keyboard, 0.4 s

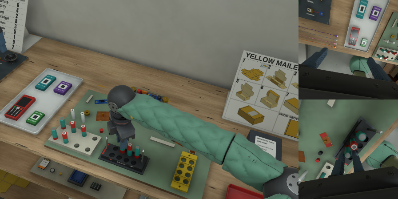R -40 800 615, 0 100 1, 46 1 -89, 21. L -515 577 841, 0 100 0, 94 0 -33, 110. Camera 1689, 5 69 72, 100 -7 0

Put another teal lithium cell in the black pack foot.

R> a43 r37 w20 z11 L> a1
